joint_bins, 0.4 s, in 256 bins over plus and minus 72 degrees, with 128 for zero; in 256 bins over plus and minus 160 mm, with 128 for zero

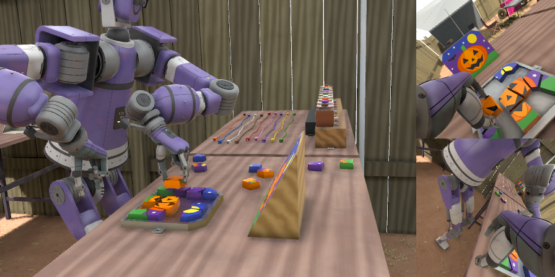R joints 94 108 -100 130 117 -61 -93, 203 -317 934, 1 0 -100, -15 99 0, 32, tips 15 14 124, 15 79 126, 7 43 74, -10 40 66. L joints 86 -1 -99 117 31 -113 115, 318 -116 914, 0 0 -100, -100 -6 0, 28, tips 15 -17 124, 15 -76 126, 6 -45 63, -10 -43 56. Torso joints 469. Base. Camera 976 -1073 1252, -49 85 -20, 87 49 -6

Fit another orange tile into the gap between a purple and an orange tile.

128 128 128 128 128 128 128 86 128 128 128 128 128 128 128 128 128 128 128 128 122 127 129 125 122 127 125 35 128 128 128 128 128 128 128 128 128 128 128 128 128 128 128 128
